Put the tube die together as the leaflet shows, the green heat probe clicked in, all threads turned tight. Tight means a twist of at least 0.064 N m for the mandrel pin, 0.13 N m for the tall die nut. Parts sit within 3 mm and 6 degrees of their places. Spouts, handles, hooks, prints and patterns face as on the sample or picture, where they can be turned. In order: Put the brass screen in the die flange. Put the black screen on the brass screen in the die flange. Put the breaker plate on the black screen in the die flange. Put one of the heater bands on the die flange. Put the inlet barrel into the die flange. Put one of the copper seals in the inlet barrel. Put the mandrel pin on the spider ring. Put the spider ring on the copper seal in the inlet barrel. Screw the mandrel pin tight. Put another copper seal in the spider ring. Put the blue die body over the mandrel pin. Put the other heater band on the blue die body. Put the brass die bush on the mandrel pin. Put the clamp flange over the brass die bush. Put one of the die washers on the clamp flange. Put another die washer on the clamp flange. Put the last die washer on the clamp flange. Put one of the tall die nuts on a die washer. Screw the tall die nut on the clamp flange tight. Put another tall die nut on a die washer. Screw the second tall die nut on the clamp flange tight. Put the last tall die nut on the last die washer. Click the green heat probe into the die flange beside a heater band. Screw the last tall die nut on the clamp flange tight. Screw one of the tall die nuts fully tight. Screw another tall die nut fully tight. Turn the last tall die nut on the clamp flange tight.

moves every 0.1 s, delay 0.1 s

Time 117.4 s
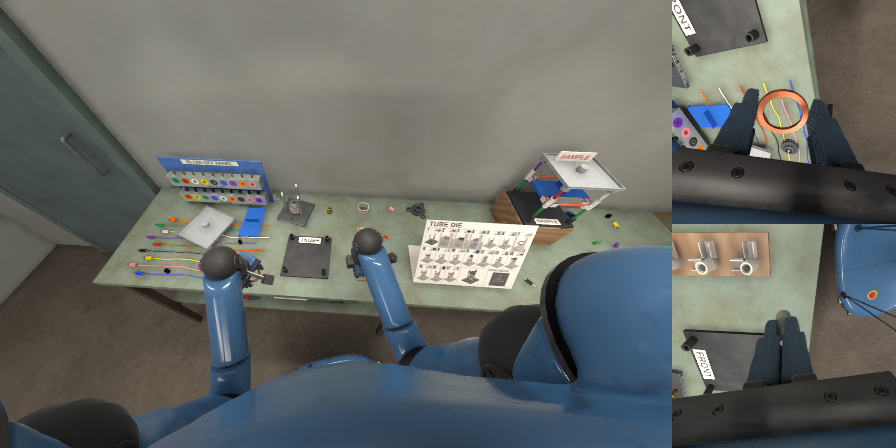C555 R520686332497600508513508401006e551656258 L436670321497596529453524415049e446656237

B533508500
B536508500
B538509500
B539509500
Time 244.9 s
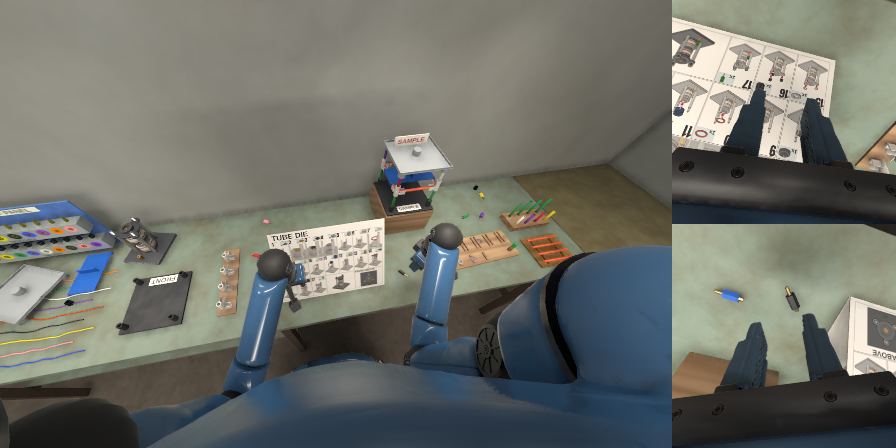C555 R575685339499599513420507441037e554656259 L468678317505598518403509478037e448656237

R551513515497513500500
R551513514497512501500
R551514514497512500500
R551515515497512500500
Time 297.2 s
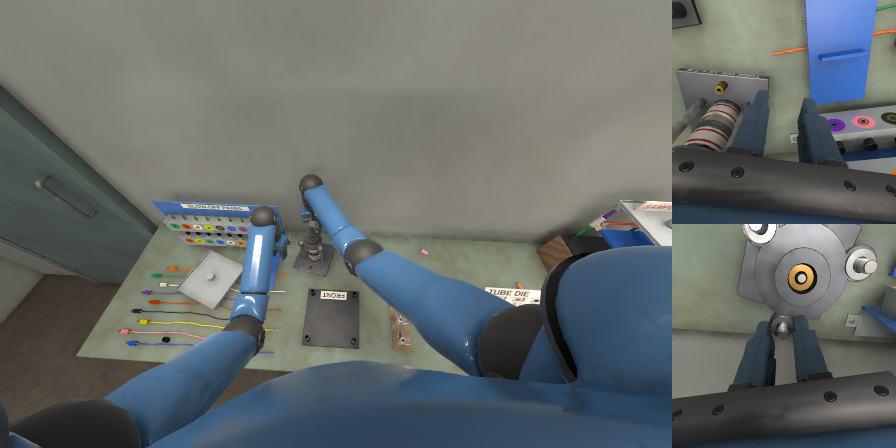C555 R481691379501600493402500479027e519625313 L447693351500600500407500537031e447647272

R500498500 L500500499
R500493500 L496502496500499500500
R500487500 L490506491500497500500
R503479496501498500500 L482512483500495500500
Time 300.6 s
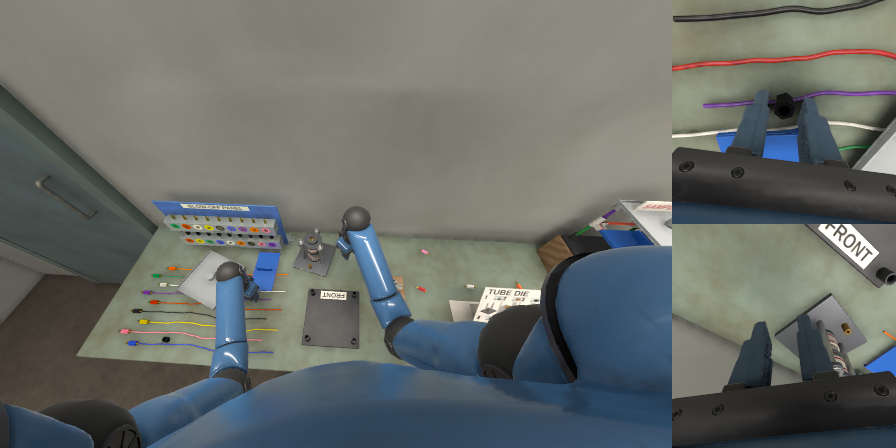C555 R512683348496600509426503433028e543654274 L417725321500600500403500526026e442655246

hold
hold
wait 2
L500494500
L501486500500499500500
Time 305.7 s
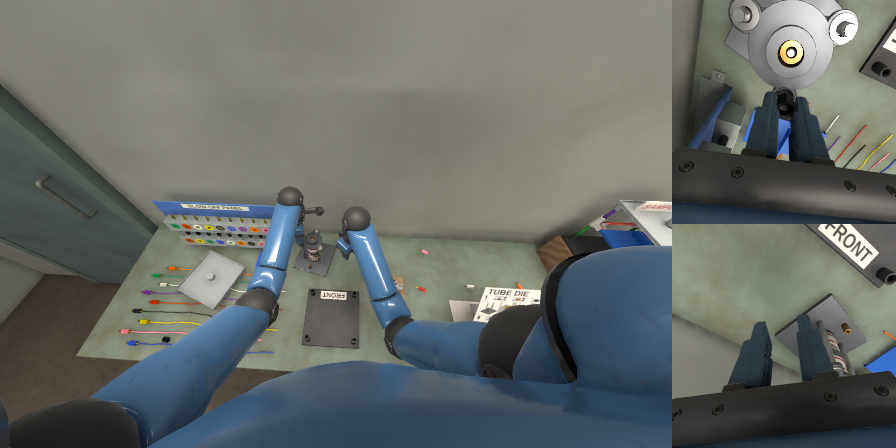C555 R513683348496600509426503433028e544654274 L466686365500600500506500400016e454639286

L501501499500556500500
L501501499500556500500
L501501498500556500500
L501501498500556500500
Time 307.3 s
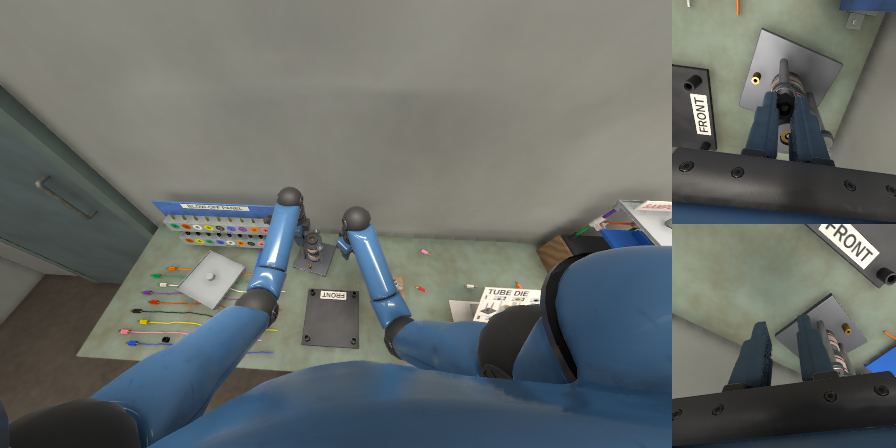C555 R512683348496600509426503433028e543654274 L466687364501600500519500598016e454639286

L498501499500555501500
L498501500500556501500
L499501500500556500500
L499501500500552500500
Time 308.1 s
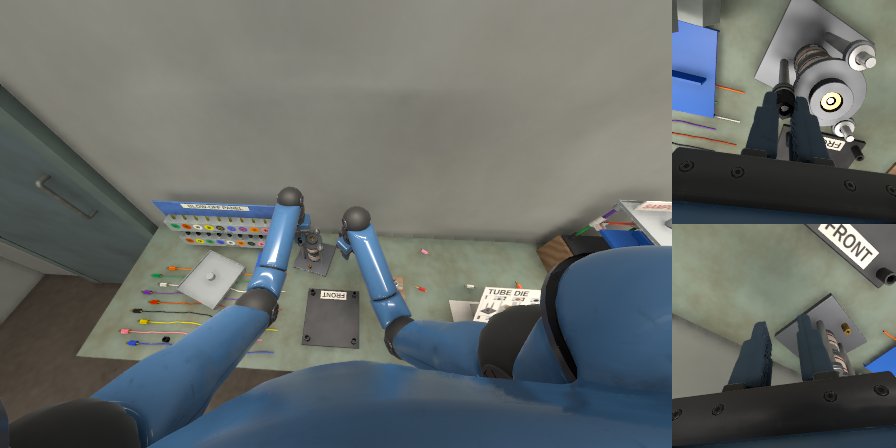C555 R512683348496600509426503433028e543654275 L466687364500600500600500503016e454639286

L499501500500500500510
hold
hold
hold
hold
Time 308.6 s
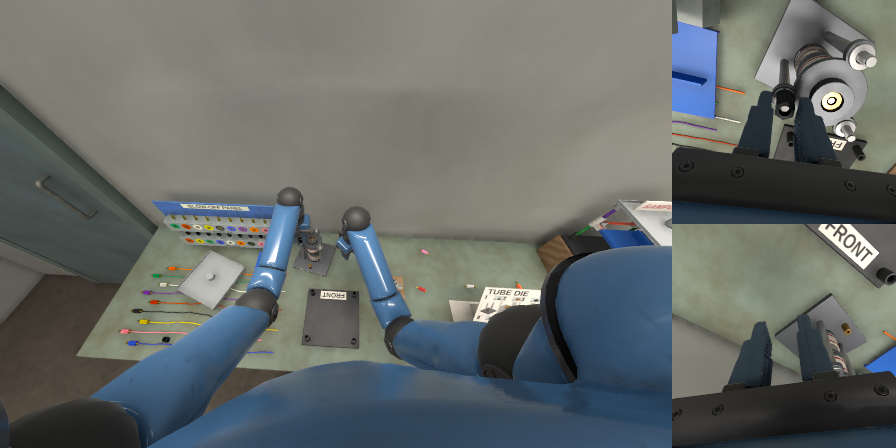C555 R512683348496600509426503433028e543654274 L466687364500600500600500502026e454639286

hold
L501499500500495500500
L501499500500475500500
L500499500500454500500
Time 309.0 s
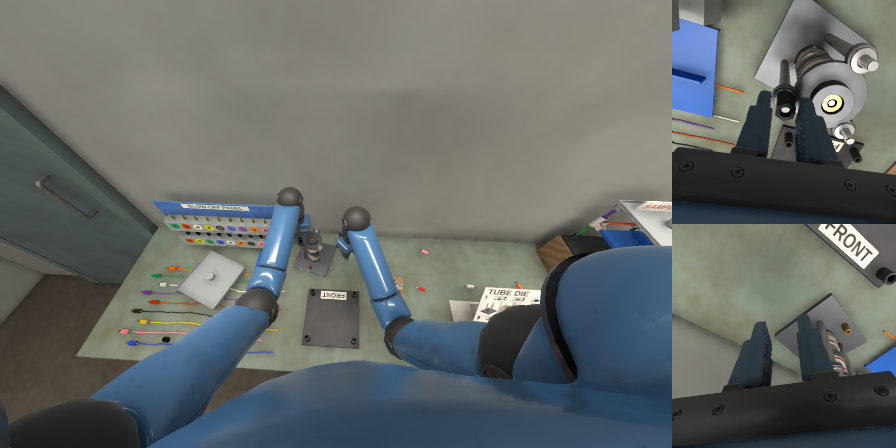C555 R512683348496600509426503433028e543654274 L466687364500600500599500511026e454639286

L500499500500444500500
L500500500500442500500
L500500500500442500500
L500499499500442500500
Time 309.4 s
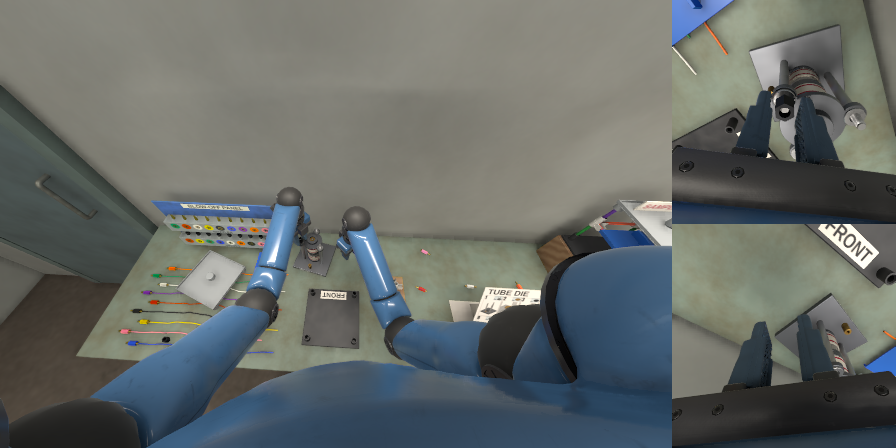C555 R512683348496600509426503433028e544654274 L466687364501600500559500581026e454639286

L500499499500442500500
L500500500500441500500
L500500500500441500500
L500499500500442500500
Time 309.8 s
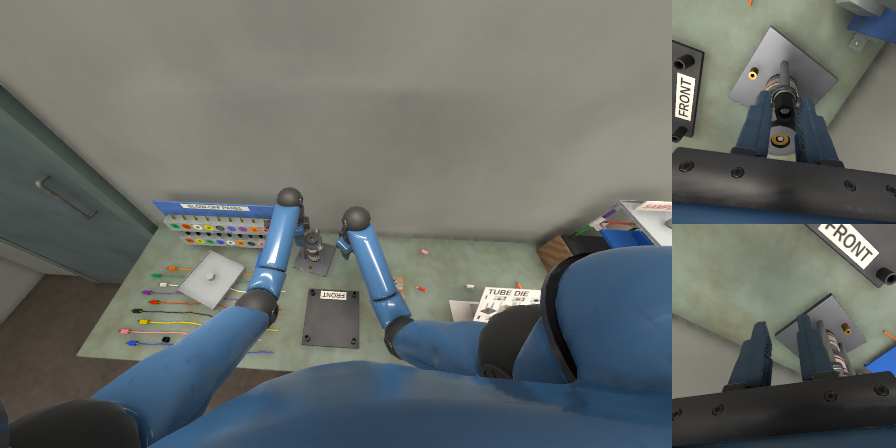C555 R512683348496600509426503433028e543654274 L466687364500600500474500597026e454639286

L500499500499442500500
L500500500499442500500
L500500500500442500500
L500500500500442500500
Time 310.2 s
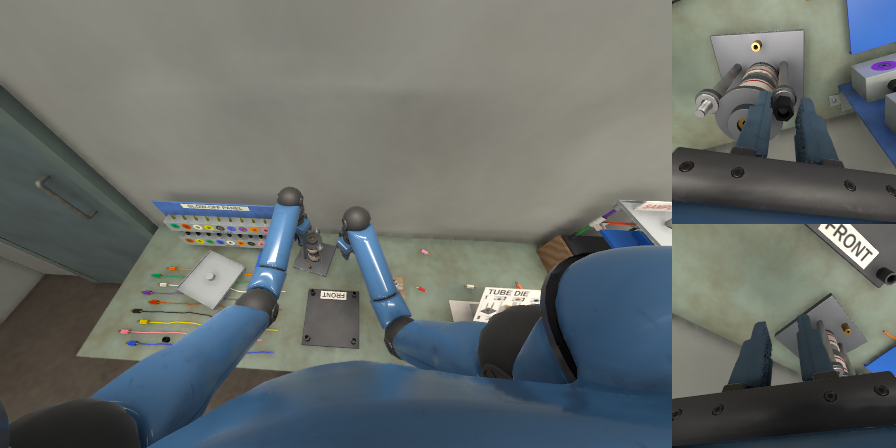C555 R512683348496600509426503433028e543654274 L466687364500600500409500541026e454639286

L500500500500442500500
L500499500500442500500
L500500499500441500500
L500500499500441500500
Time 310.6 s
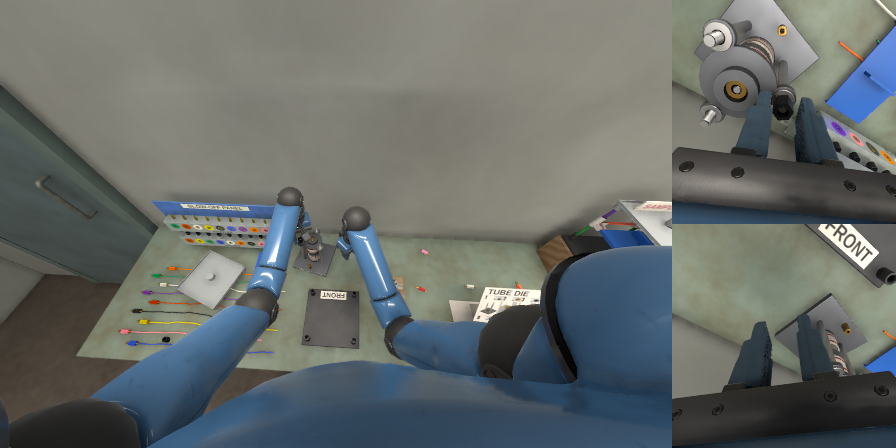C555 R512683348496600509426503433028e543654274 L466687364500600500410500456026e454639286

L500500500500442500500
L500499500500442500500
L500499500500442500500
L500500500500442500500
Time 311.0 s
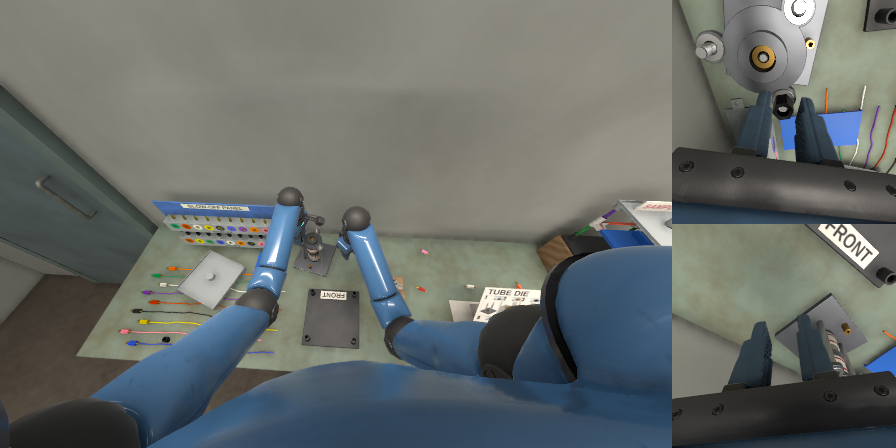C555 R512683348496600509426503433028e543654274 L466687364500600500478500402026e454639286

L500500500500442500500
L500500500500442500500
L500500499500442500500
L500500499500446500481
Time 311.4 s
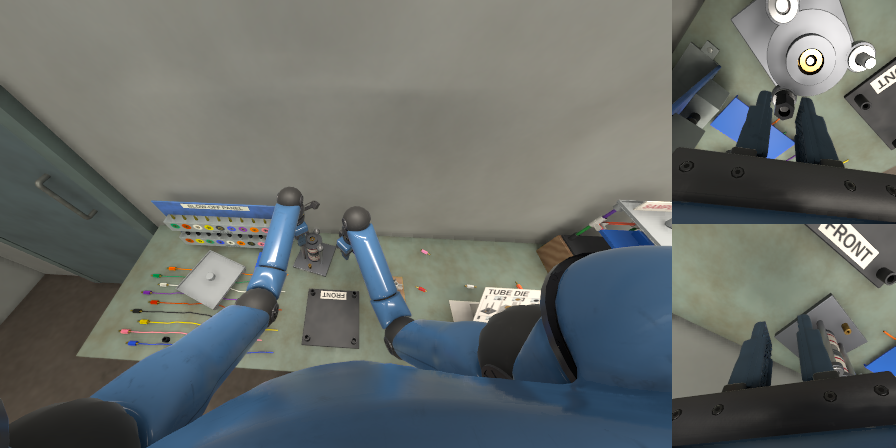C555 R512683348496600509426503433028e543654274 L466687364500600500561500421026e454638286

L500500500500466500500
L500499500500488500500
hold
L500499500
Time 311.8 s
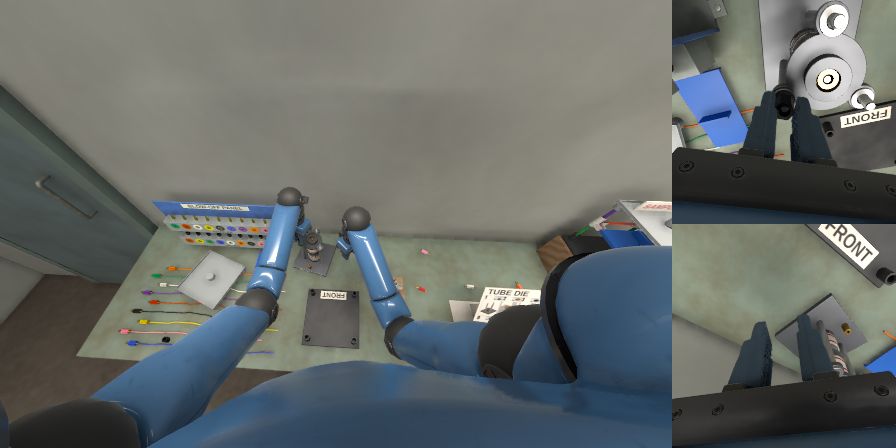C555 R512683348496600509426503433028e543654274 L466687364500600500588500453019e454639286

hold
L500499500500504500500
L500499500500525500500
L500499500500547500500
L500499500501556500500
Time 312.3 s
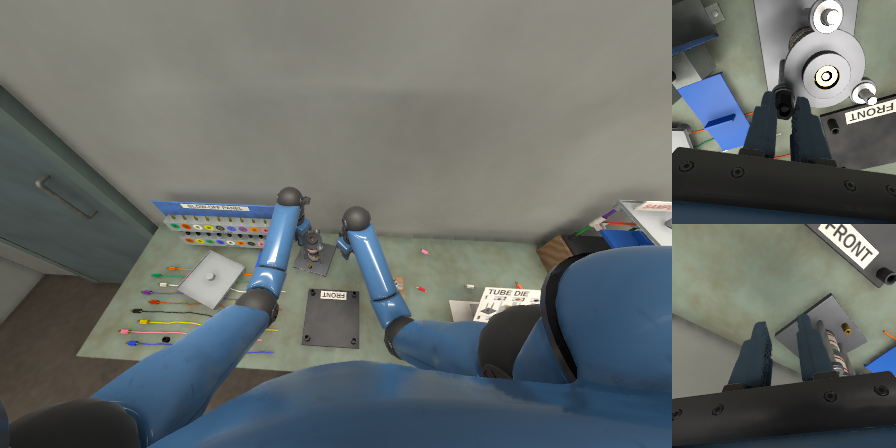C555 R512683348496600509426503433028e543654274 L466687364500600500579499439019e454639286

L500499500501558500500
L500499499500558500500
L500499499500558500500
L501499499500558500500
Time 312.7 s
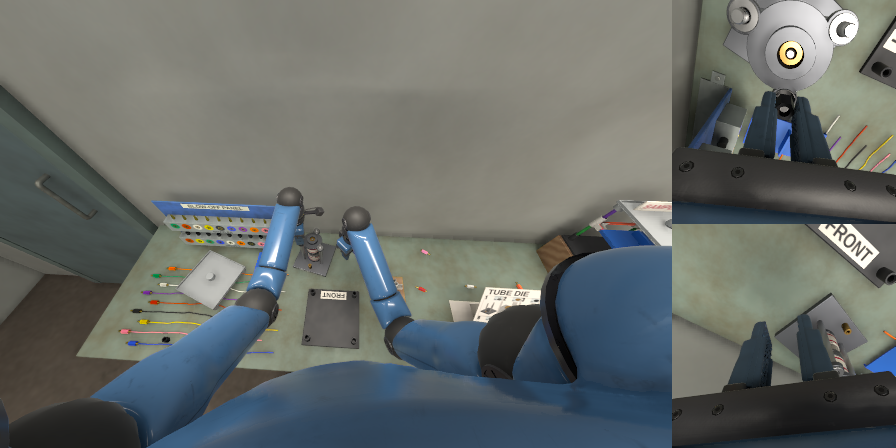C555 R513684348496600509426503433028e544654274 L466687364500600500505500400019e454639286

L501499499500558500500
L501499499500558500500
L500499498500559500500
L500499498500559500500
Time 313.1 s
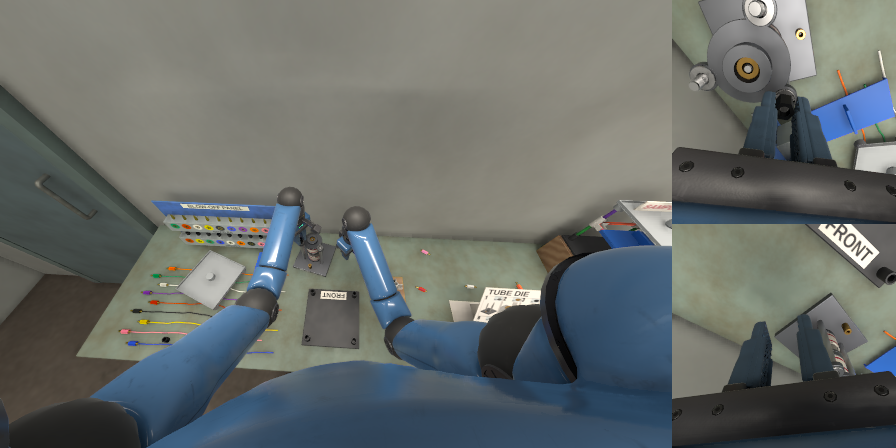C555 R513684348496600509426503433028e544653274 L466687364500600500426500433019e455638286

L500499498500558500500
L500499498500558500500
L500499498500558500500
L500499498500558500500
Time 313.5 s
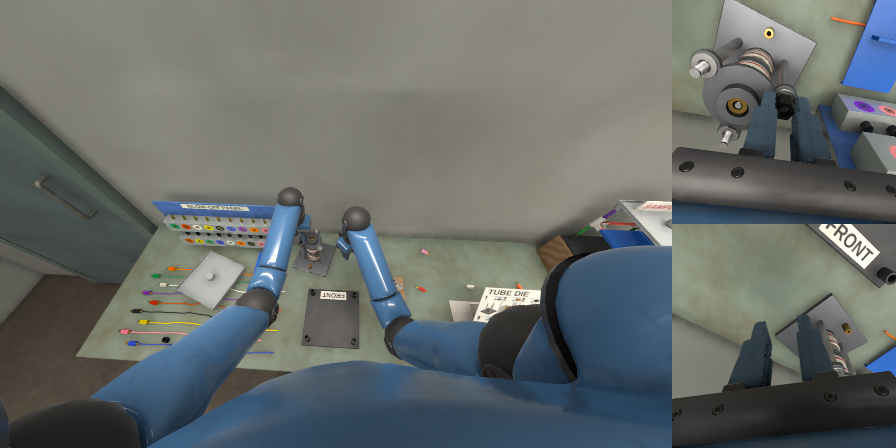C555 R512684348496600509426503433028e543653274 L466687364500600500401500515019e454639286

L499499498500558500500
L499499498500558500500
L499499498500558500500
L499499498500558500500
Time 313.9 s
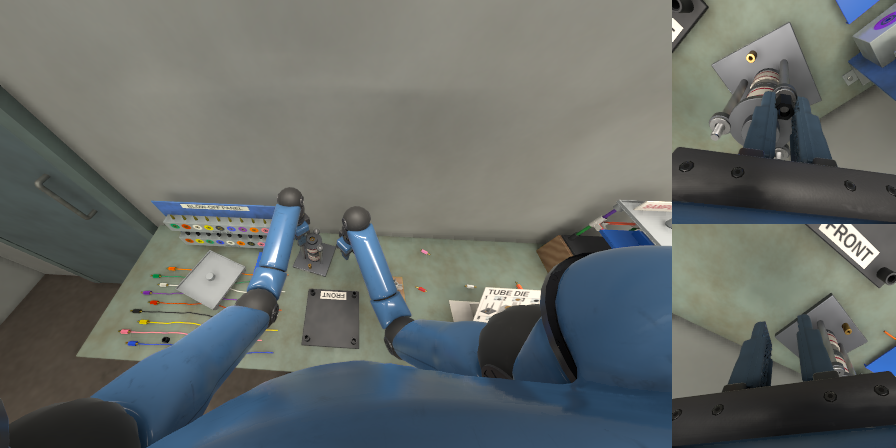C555 R512684348496600509426503433028e543653274 L466687364500600500449500586019e454639286

L499499499500558500500
L499499499500559500500
L499499499500558500500
L499499499500558500500
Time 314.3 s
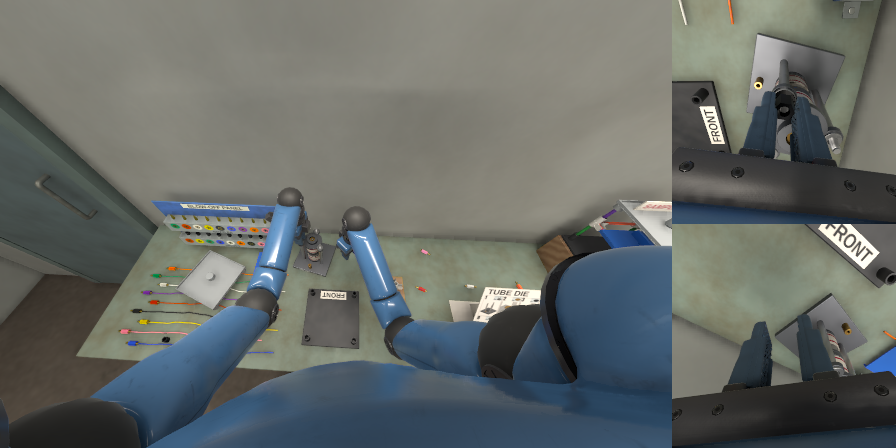C555 R512683348496600509426503433028e543654274 L466687364500600500535500594019e454639286

L499499499500559500500
L499499500500558500500
L499499500500554500500
L499499500500534500500
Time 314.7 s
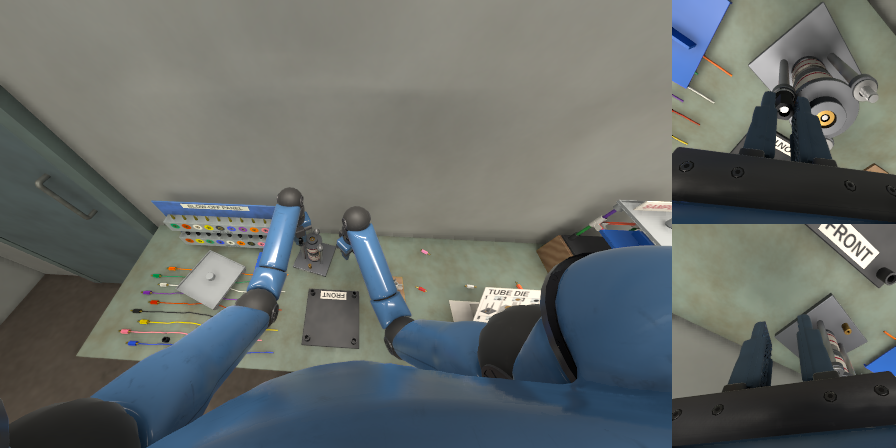C555 R512684348496600509426503433028e543654274 L466687364500600500595500533019e454639286

L499499500500512500500
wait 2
L500499500500500500510
L500499500500500500508
hold
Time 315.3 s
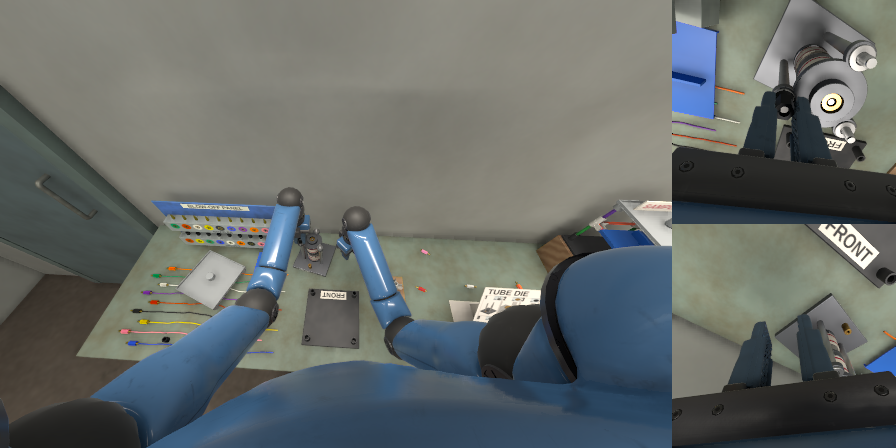C555 R512683348496600509426503433028e543654274 L466687364500600500600500502019e454639286

hold
hold
hold
L500500499500495500500
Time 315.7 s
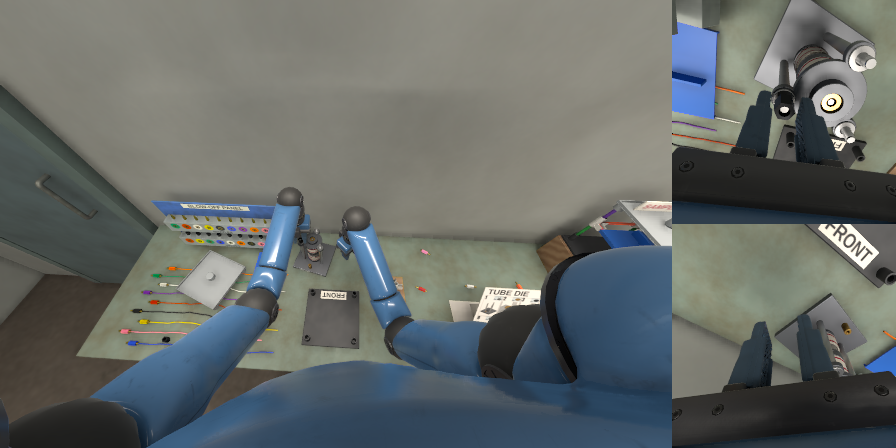C555 R512683348496600509426503433028e544654274 L466687364500600500600500502027e454639286

L500500499500475500500
L500500500500454500500
L500500500500444500500
L500500500500442500500
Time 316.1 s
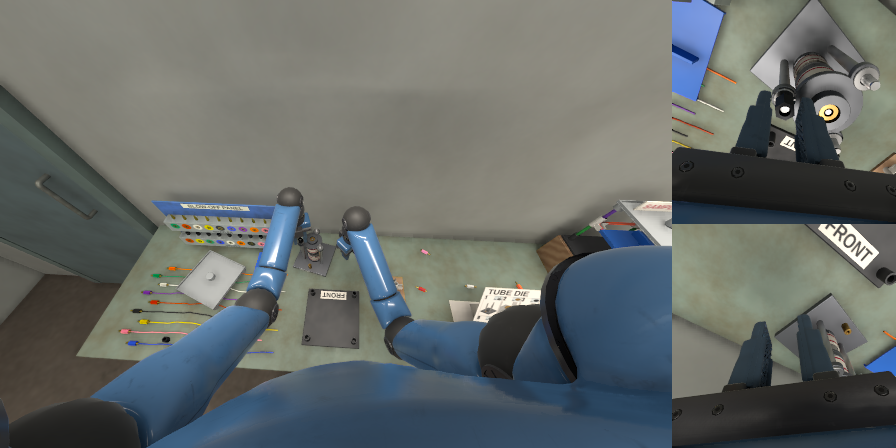C555 R512683348496600509426503433028e543654274 L466687364500600500592500538027e454639286

L500500500500442500500
L500499500500442500500
L500499499500442500500
L500500499500441500500
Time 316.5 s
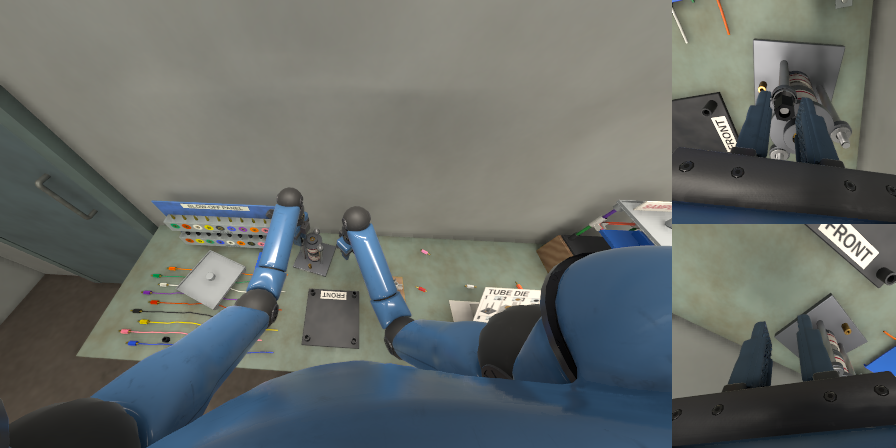C555 R512683348496600509426503433028e543654274 L466687364501600500529500596027e454639286

L500500500499442500500
L500499500499442500500
L500499500500442500500
L500500500500442500500
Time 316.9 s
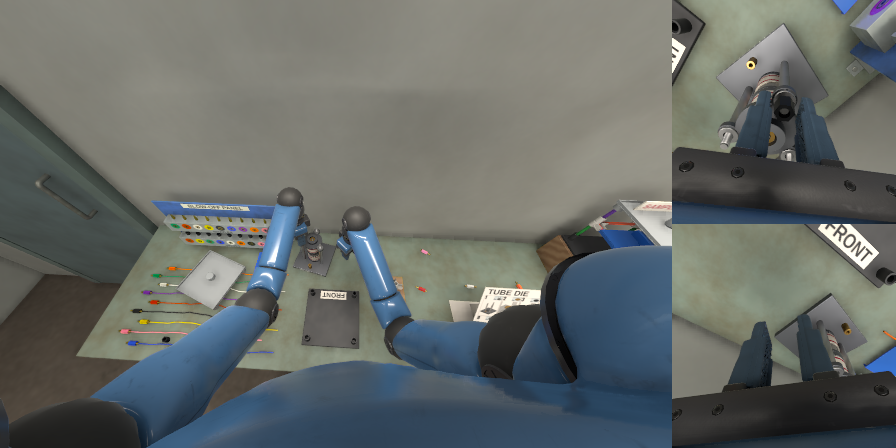C555 R512683348496600509426503433028e544654274 L466687364500600500444500583027e454639286

L500500500500442500500
L500500500500442500500
L500500500500442500500
L500499500500441500500
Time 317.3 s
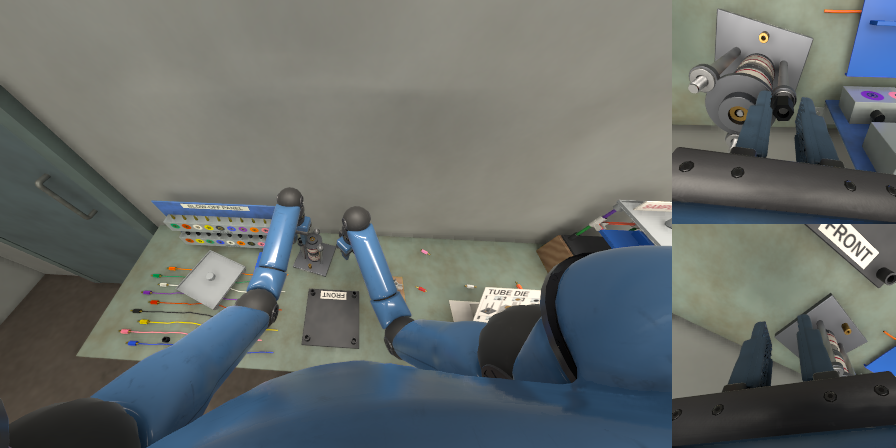C555 R512683348496600509426503433028e543654274 L466687364500600500400500509027e454639286

L500499500500442500500
L500500499500442500500
L500500499500442500500
L500500500500442500500
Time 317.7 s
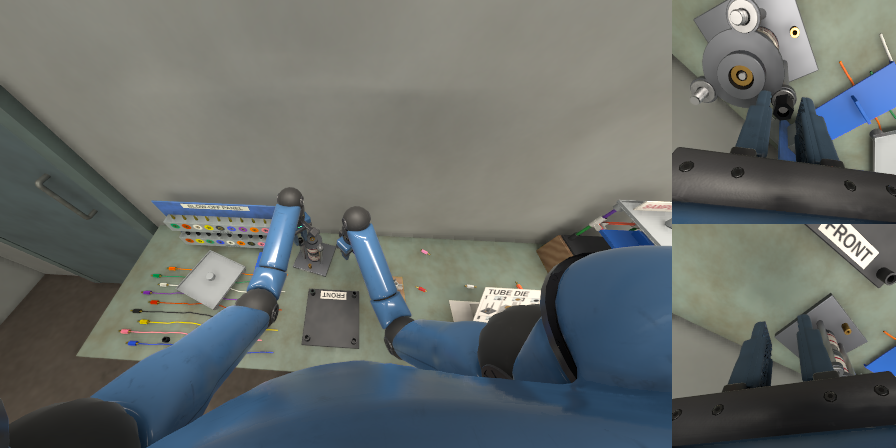C555 R512683348496600509426503433028e543654274 L466687364500600500430500429027e454639286

L500499500500442500500
L500499500500441500500
L500500500500441500500
L500500500500442500500
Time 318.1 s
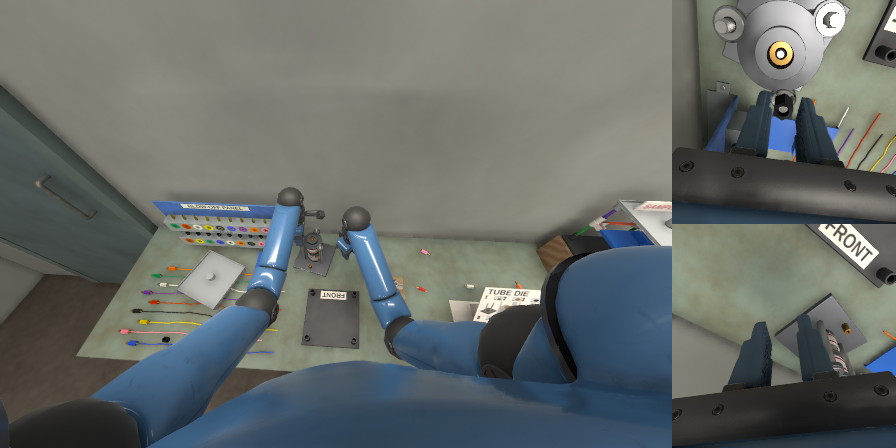C555 R512683348496600509426503433028e543654274 L466687364500600500511500401027e454639286

L500500499500442500500
L500500499500446500481
L500500500500466500500
hold
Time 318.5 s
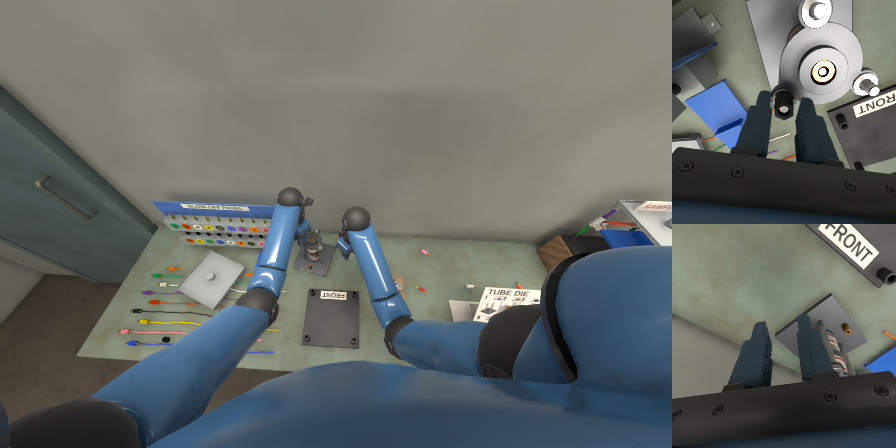C555 R512683348496600509426503433028e543654274 L466687364500600500583500444027e454639286

hold
hold
hold
L500499500500504500500
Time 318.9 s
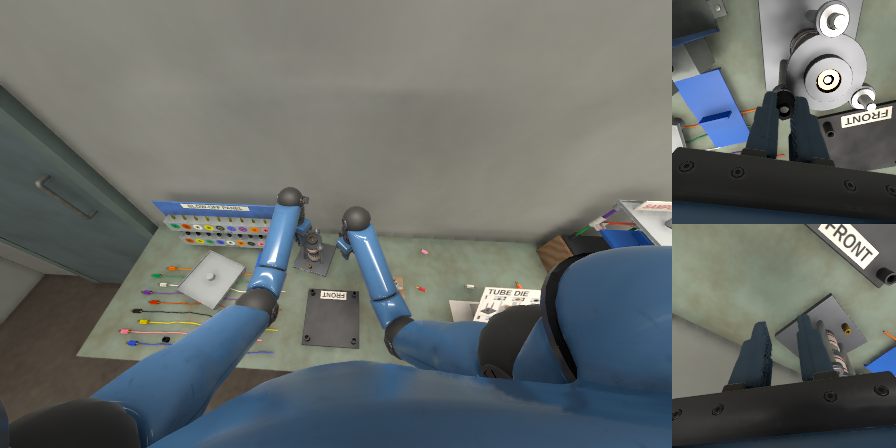C555 R512683348496600509426503433028e543654274 L466687364500600499588500452016e454639286

L500499500501524500500
L500499500501546500500
L500499500500556500500
L500499500500558500500
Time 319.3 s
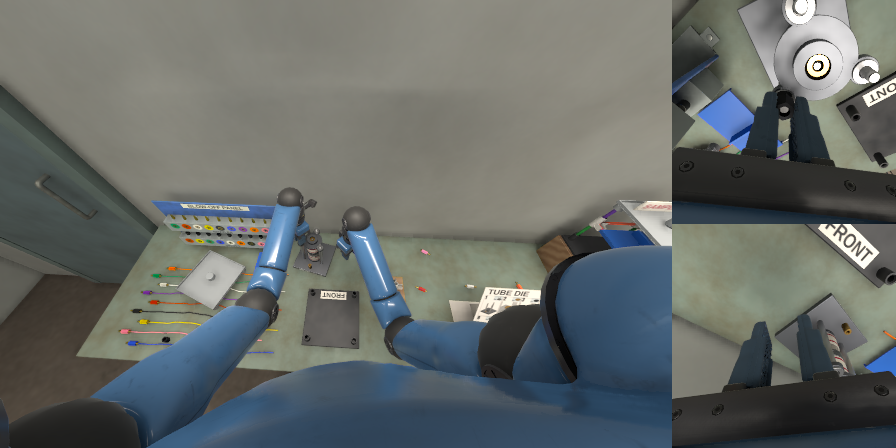C555 R512683348496600509426503433028e544654274 L466687364500600500557500418016e454639286

L500499499500558500500
L500499499500559500500
L500499499500558500500
L501499499500558500500
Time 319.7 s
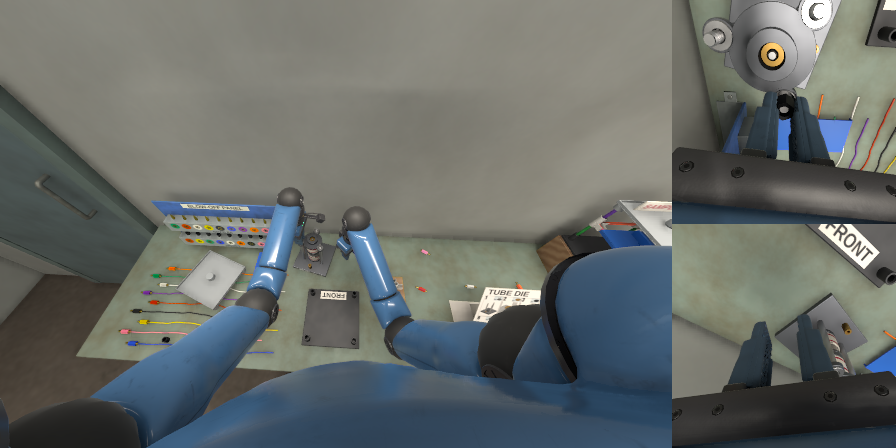C555 R512684348496600509426503433028e543654274 L466687364500600500472500404016e454639286

L500499499500558500500
L500499499500558500500
L500499498500558500500
L500499498500558500500
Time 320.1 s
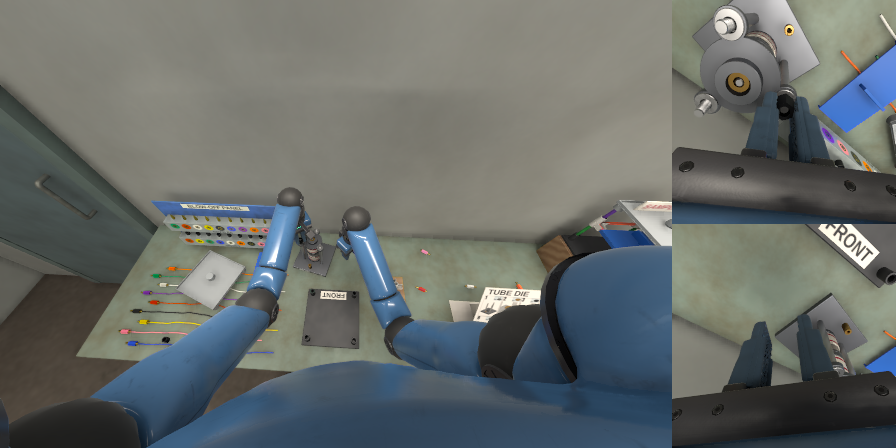C555 R512684348496600509426503433028e543653274 L466687364500600500408500461016e454639286

L500499498500559500500
L500499498500559500500
L500500498500558500500
L499500498500558500500
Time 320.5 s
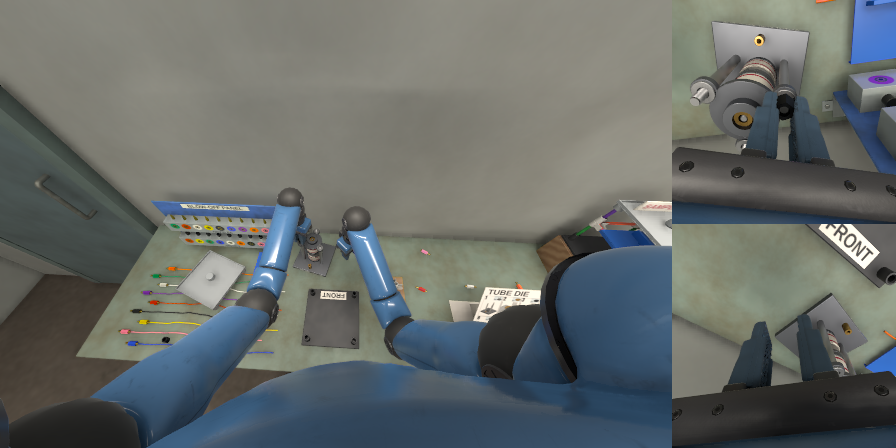C555 R512684348496600509426503433028e543653274 L466687364500600500412500547016e454639286

L499500498500558500500
L499500498500558500500
L499500498500558500500
L499500499500558500500
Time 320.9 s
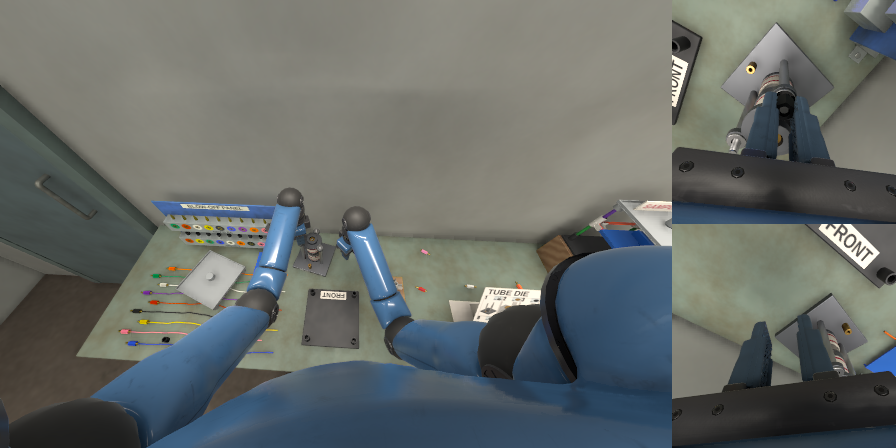C555 R512684348496600509426503433028e543654274 L466687364500600500480500598016e454639286

L499500499500558500500
L499500499500559500500
L499500499500559500500
L499500499500558500500
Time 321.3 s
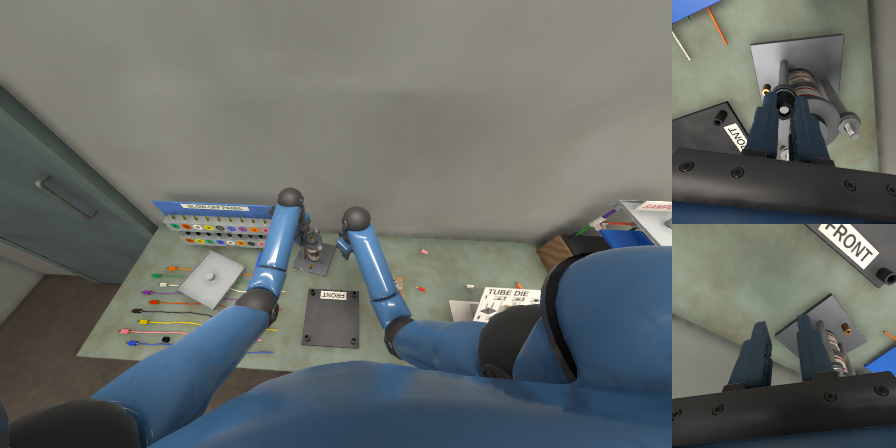C555 R512683348496600509426503433028e543654274 L466687364500600500564500577016e454639286

L499500500500558500500
L499500500500554500500
L499499500500534500500
hold
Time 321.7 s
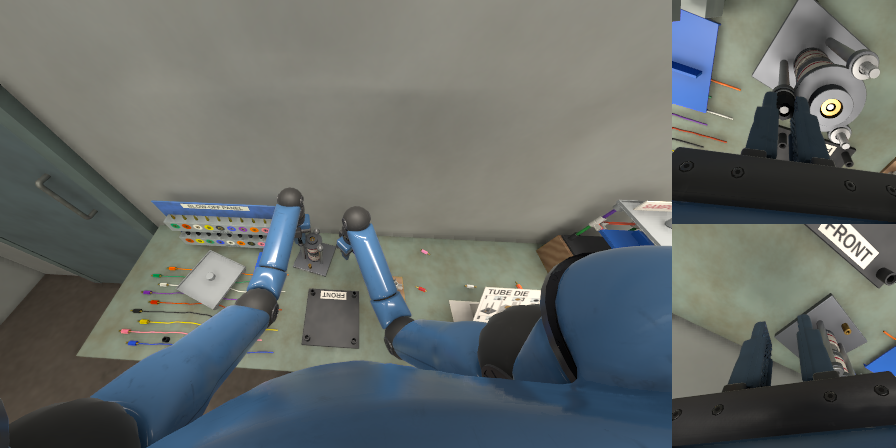C555 R512683348496600509426503433028e543654275 L466687364500600500600500507016e454639286

hold
hold
L500499500500500500510
L500499500500500500508
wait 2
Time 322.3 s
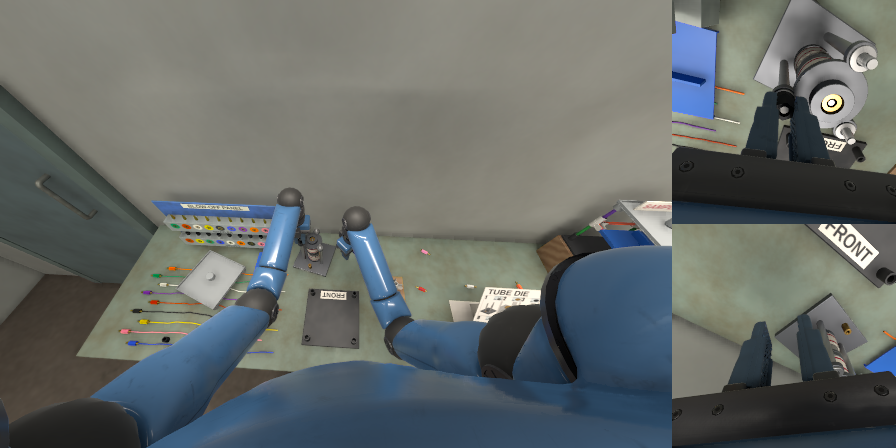C555 R512683348496600509426503433028e543654274 L466687364500600500600500503020e454639286

L500497499
L500490499
L495485496501494500507
L485482491501482500500
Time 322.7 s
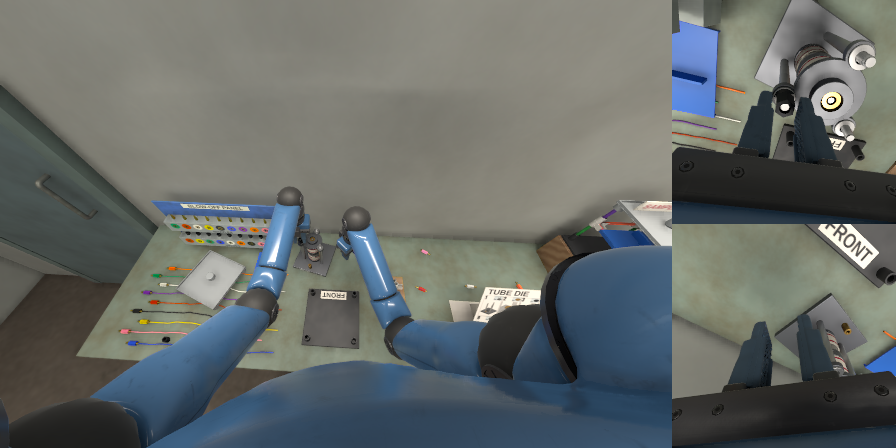C555 R512683348496600509426503433028e543654274 L466685364500600500600500503024e454639286

L473486484501470499500
L462492477501461498500
L456501473501456499500
L455507473500456499500
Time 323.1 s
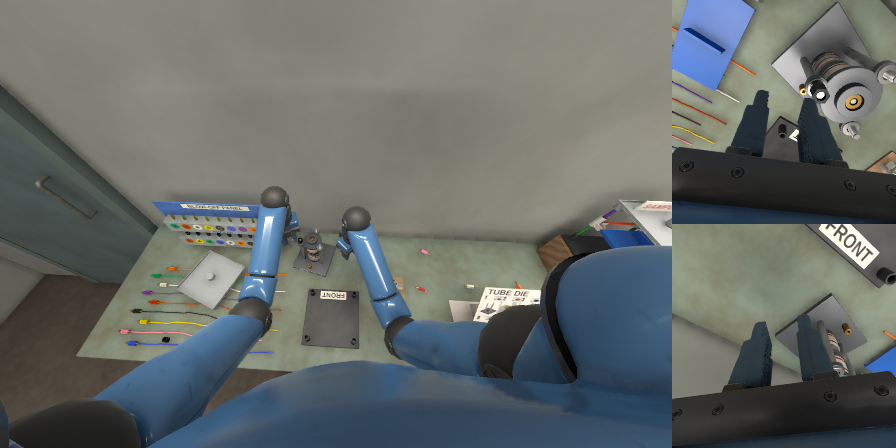C555 R512684348496600509426503433028e543654274 L455680357501600502590498543031e449643280

L456510472500457499500
L457511472500458499500
L457513472499458499500
L457513472499459499500
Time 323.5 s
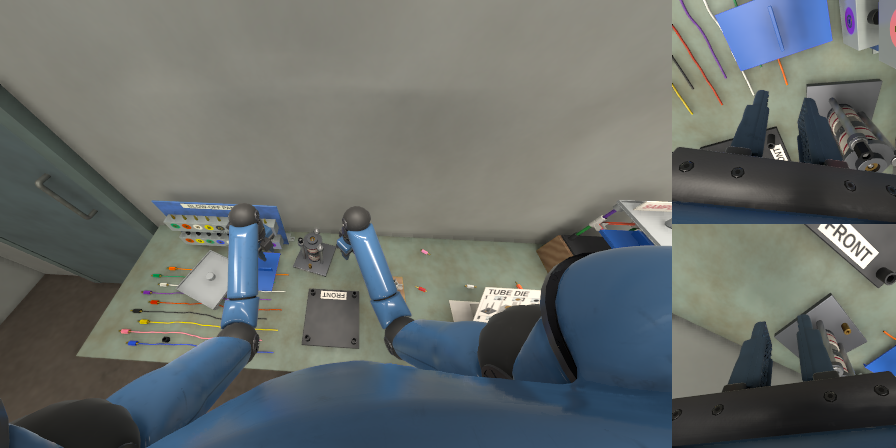C555 R513683348496600509426503433028e544654274 L436683345502600504544496590031e443649267

L458513472499459500500
L458513472498459500500
L458514471498459499500
L458514471499459499500
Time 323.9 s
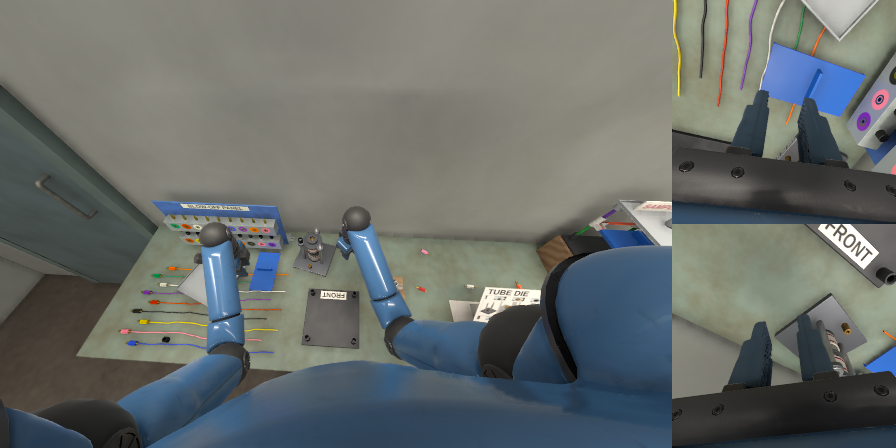C555 R513683348496600509426503433028e544654274 L417689333501600503482498598031e439653258

L458514471499459500500
L458514471499459500500
L458514471499459500500
L458514470499459500500
